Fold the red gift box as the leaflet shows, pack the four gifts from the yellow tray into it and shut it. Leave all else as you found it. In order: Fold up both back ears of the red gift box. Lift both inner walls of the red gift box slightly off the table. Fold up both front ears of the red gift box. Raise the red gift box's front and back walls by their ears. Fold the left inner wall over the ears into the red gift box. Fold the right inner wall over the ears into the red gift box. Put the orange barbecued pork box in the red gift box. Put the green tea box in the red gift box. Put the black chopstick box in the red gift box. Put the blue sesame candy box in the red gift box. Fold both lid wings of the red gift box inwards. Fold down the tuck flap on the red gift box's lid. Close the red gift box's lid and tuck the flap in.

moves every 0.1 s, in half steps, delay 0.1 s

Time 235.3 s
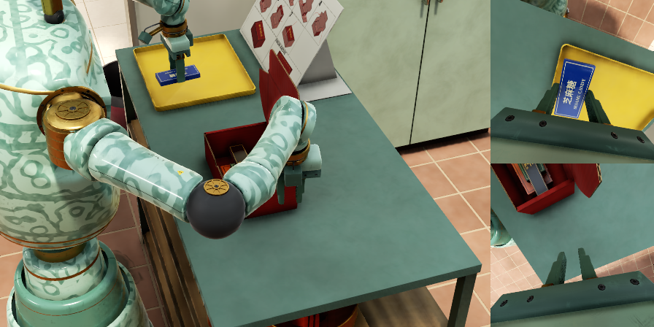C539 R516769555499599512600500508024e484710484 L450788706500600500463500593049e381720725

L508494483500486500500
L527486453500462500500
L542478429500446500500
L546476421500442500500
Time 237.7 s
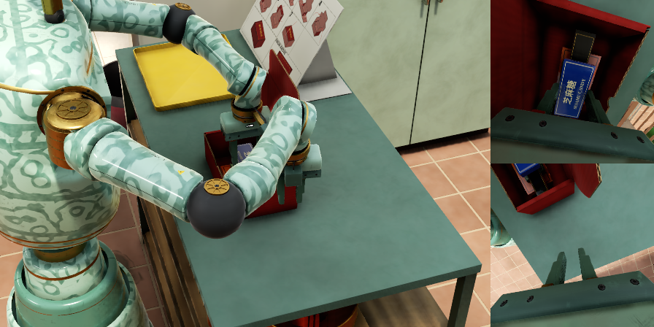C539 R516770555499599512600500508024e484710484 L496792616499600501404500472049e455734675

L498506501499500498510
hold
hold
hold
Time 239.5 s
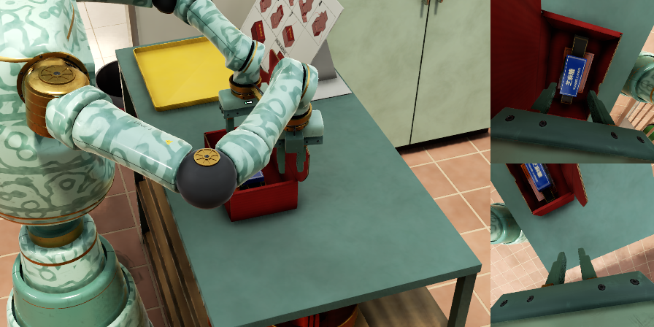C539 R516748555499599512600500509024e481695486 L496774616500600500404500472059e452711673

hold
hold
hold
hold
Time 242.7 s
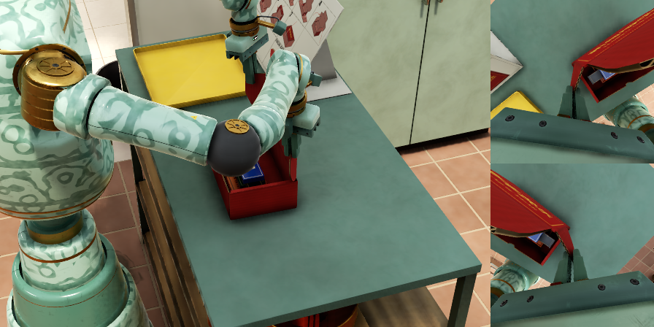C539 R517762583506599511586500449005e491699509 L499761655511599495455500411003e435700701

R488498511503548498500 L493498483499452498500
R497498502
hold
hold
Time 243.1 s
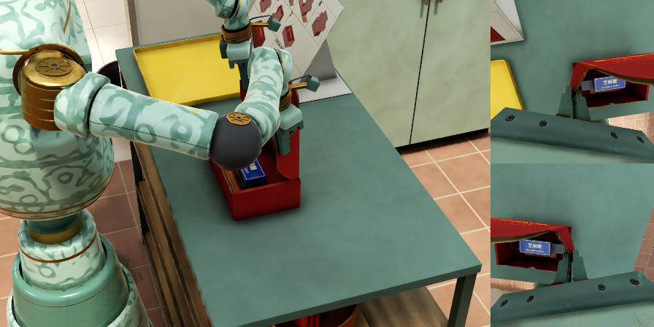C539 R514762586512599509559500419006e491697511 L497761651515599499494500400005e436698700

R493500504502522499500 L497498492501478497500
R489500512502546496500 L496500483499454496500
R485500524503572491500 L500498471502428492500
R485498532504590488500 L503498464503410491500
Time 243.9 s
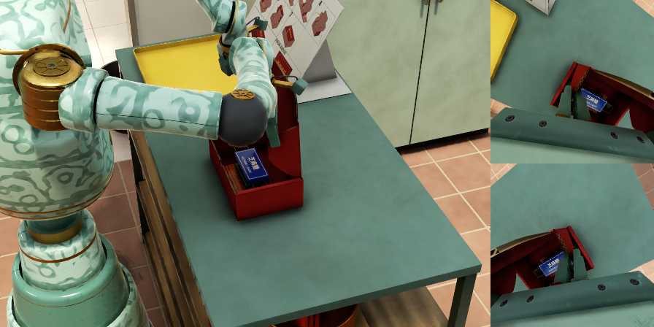C539 R510762593522597498492500400007e494694523 L498761642518597514560500420006e445693691

R519500453498456511500 L492500549495544511500
R524492457496438515535 L498492547493562514516
R521458467497434517500 L501460538494564516500
R513416479498436516500 L499428527491548516500
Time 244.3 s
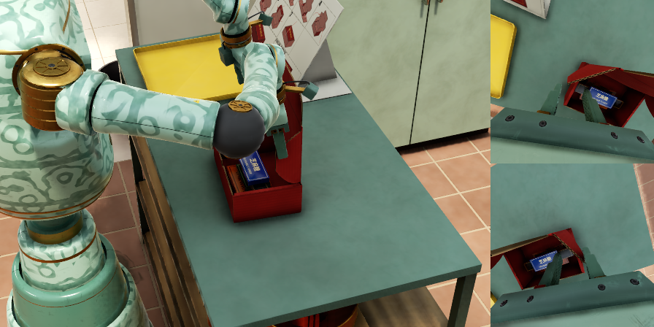C539 R514761586515599502518500402042e492695514 L497760650514599506538500407042e439695698

R508394490506432523500 L502428513474508522500
R506392498514422532504 L508450504456470532500
R510398508519416533500 L516468502443446538500
R511410519524412529505 L519474499438436541495
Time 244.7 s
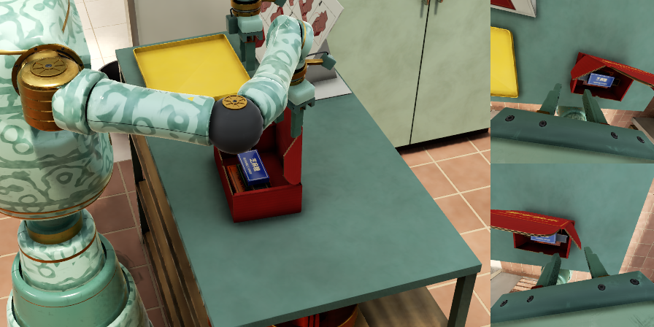C539 R516742583495599510564511424046e492688510 L497748654498599485529487405042e437690700

R504432538528410517500 L517476501440434543500
R499456556532408505509 L514474500438436541492e492540503
R497474567537406497500 L516474499438436541500e481566503
R497480567537412494510 L516474499438434541500e470586506
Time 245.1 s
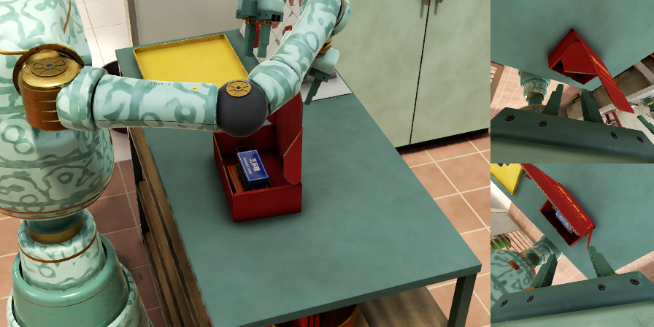C539 R518727590472594519593531482060e494686520 L501742654488580441574467441034e437695700

R497490543523446494500 L514476500438434541500e460592508
R498494516508480497500 L514474500438436541495e447596504
R498498501 L513472498438436541500e438604498
L513474498442440539497e431602491
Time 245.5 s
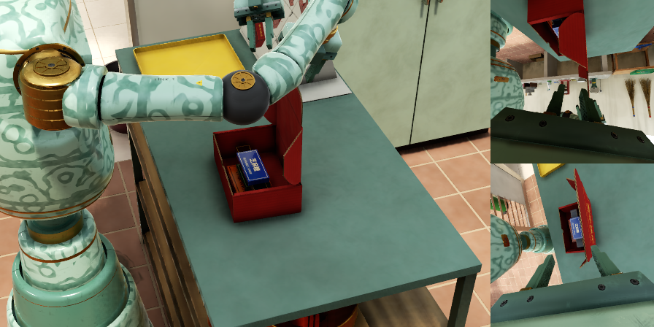C539 R518725600466591522592528527070e495689530 L505737654506544410598479496029e429713701

L507484503463460524500e451566492
hold
hold
L501500497499500498500
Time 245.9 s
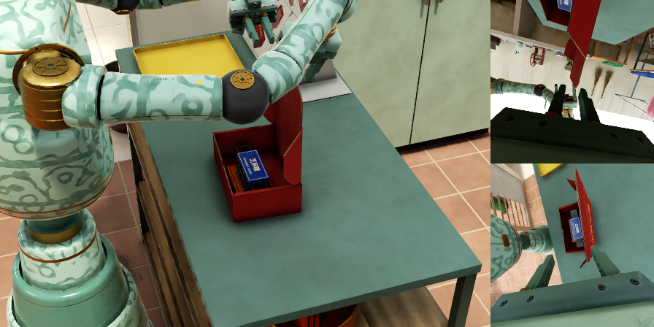C539 R518725600466591522592528527070e495689530 L507734654527521406596501528026e420727700

hold
hold
hold
hold
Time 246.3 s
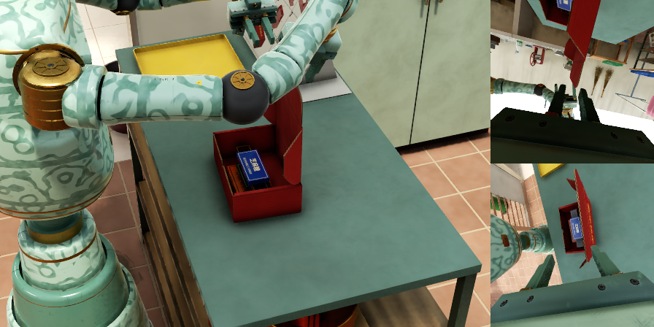C539 R518725600466591522592528527070e495689530 L507734654527521406596500528026e420727700

R499498498 L498498497
hold
L499498498
R499498498
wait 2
L524504467501508494500
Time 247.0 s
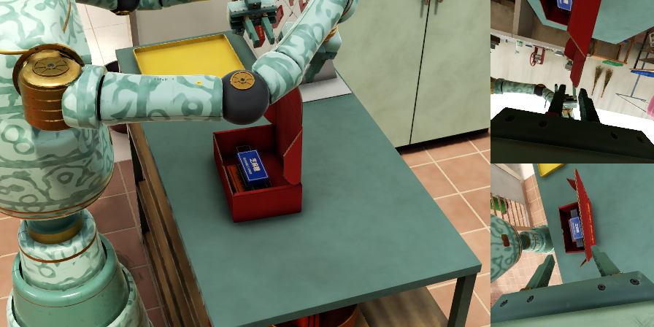C539 R518725599466591522592528527070e495689530 L507734654527521406596500528026e419727700

L544508437502514489500
L541510425503512491500
R499500498 L523512434503504493500
L506506462505500482500
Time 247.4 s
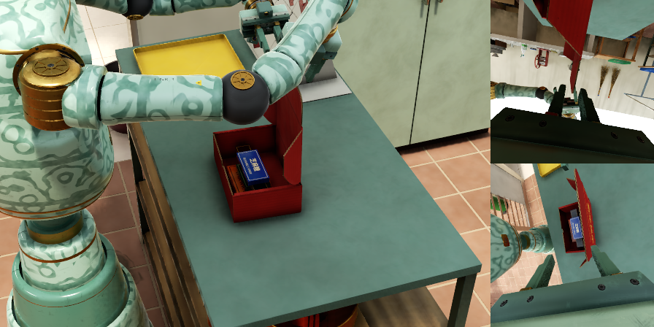C539 R518725599466591522592528527070e495689530 L513736643521521404598495521026e429727692

R493498504499502503500 L496502486508498466482
R484500516495506518500 L483502497513498443500
R474506527492508532527 L473506496516500427500
R478528522492506524500 L465514494518500411500
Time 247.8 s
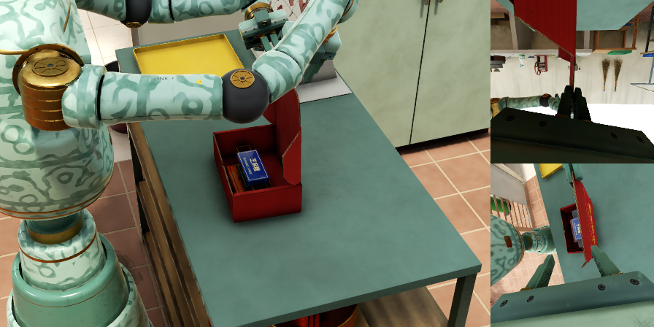C539 R516725601461590521591533525070e495688532 L513737638527520406593471520007e426732690

R491550508497504509500 L462522494521498402500
R500570500 L466534492523498398500
R504578499 L472540494523500398500
R504580502 L479544497523500398500e466556431
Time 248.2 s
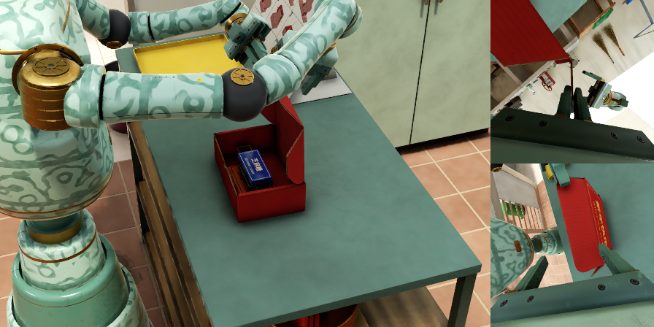C539 R514734603452586520587544521097e494693537 L506740637538511408553416512007e413745686

R503576501 L487546499523498401500
R500566500 L493544500521498412500
R500552500 L497538499518500426500
R501530502 L500522500511500455500
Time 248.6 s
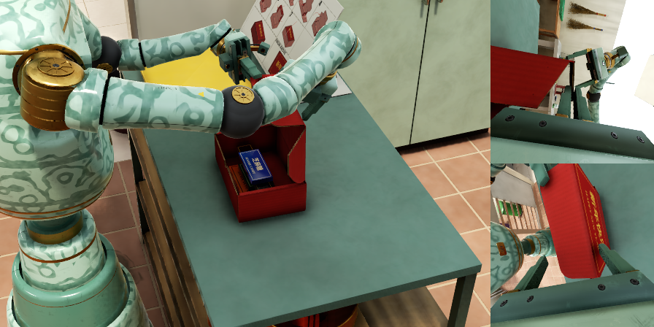C539 R514750603452585520587544521097e492703538 L502749636541497409486401497006e409754673

hold
hold
hold
hold
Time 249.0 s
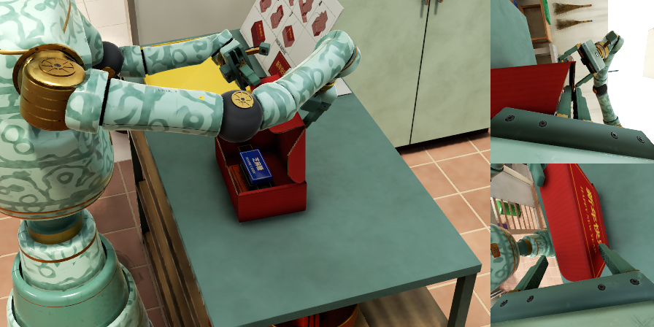C539 R514754604452586520587544521097e492705539 L503752636540493409466406493006e410755669

hold
L501500502
hold
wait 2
R504504502501498497500 L501502504501496494500
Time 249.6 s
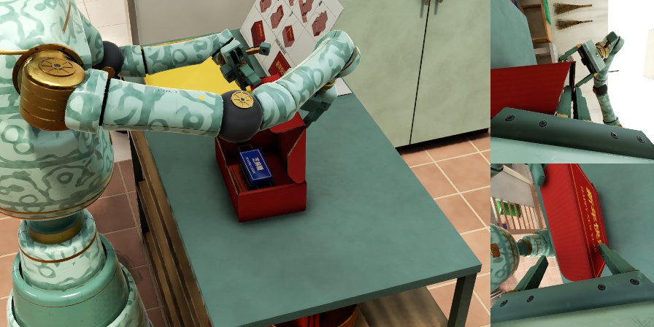C539 R514754603452586520588544521097e492705539 L503752636540493409467406493006e410754669

R509508503502498496470 L502504506501494494500
R508506504502498496500 L501500504498496511500
R502502503499498496472 L497496507493498529512
R498500501501500494500 L484494527492500532500
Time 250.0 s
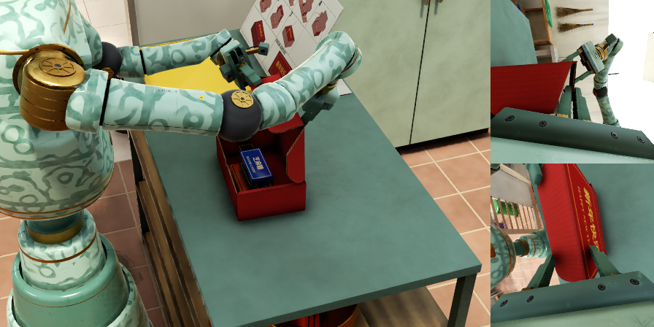C539 R516755604454587521588541522056e492705540 L503752637542494410471405493008e409755669

R500504500502500492497 L473494549494500528500
R504516502505500482500 L478494546507506536500
R509524503508500468490 L487492531519514547509
R512526504510500464489 L494490521528518553500
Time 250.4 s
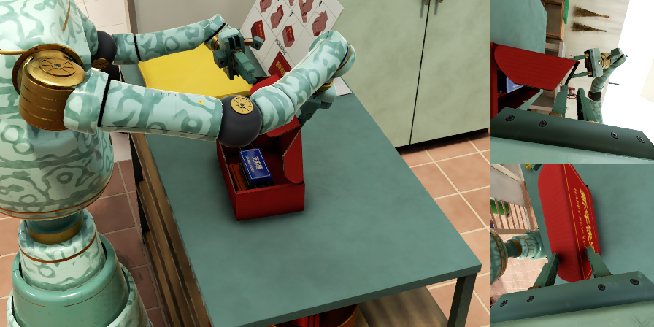C539 R516757604463590522592532523042e492706537 L499751645540507409496400491027e405752679

R513522501509500467485 L496492519529518555507e545436564
R508514502506500479500 L494492521529518555500
R503506501501500494497 L494492521528518556508
R493496497494500521500 L494492521528516556500
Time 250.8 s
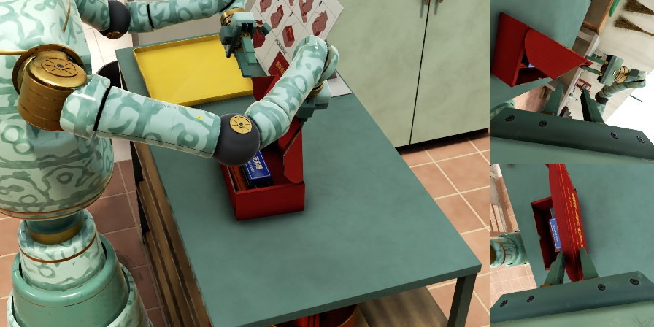C539 R519760605480594527596513525025e491710529 L498749650519538410533411469042e414739693

R485484496488500544521 L500496522528514553507
R483472497487500552500 L523506528521506542500
R489460498489502545523 L548518526516498531537
R494440494496508519500 L559530502517498522500
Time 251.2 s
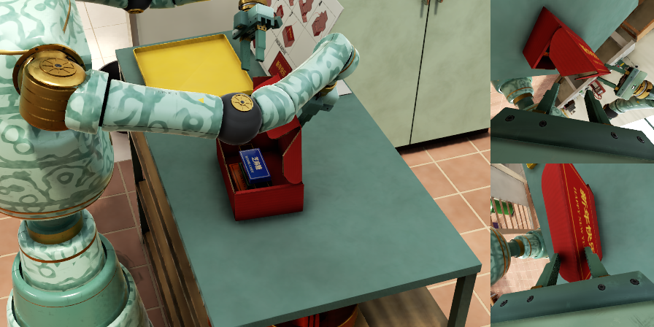C539 R516756604453586520588542522061e491706539 L501750655497556417558433453064e428724696

R498424487503520493517 L558530476519502518522
R505442468511548481500 L534518472514502510500
R513470455516574480494 L512506485
R515490454507584500500
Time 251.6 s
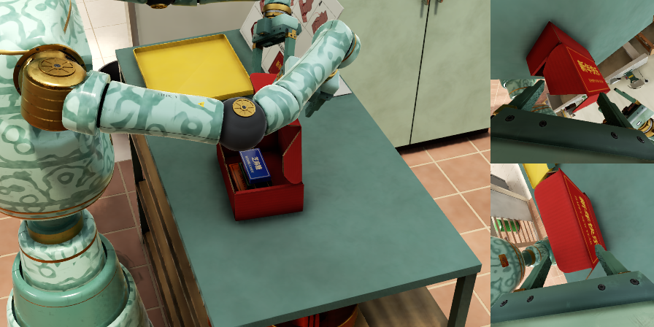C539 R517745600463587534592538501081e493702529 L510755653490563423564445446101e444714682

R512500461494582528503
R512512463487578552500
R512516463483574564506 L502500499
R510516464482572570500
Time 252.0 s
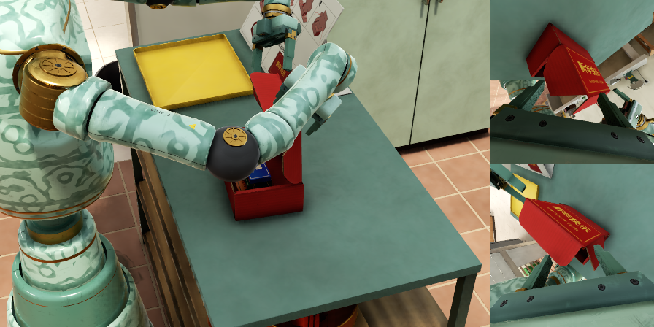C539 R520745592469582548566555449087e490703510 L510755653490563423564445447101e444714682

R509514467483572572506
R509514467483572572500
R509516467483572569506e489520481
R511530483487554552500e490538499
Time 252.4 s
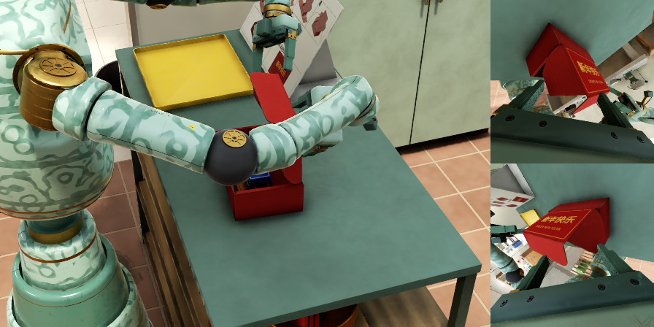C539 R522748585457569558498563423099e489703508 L510755652491563423564445447101e444714682

R511544502491530533500e494546528
R508536512496512515500e498534533
R501516509
R498502501499500498500
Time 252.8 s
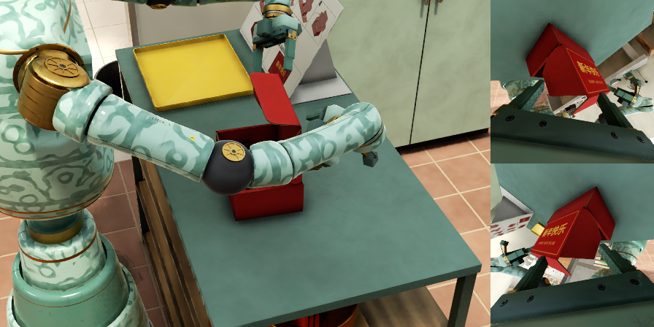C539 R524755585455563563468555423099e488711511 L511755653491563423564445447101e444714682

R497498499499500498503
R500498500
hold
hold
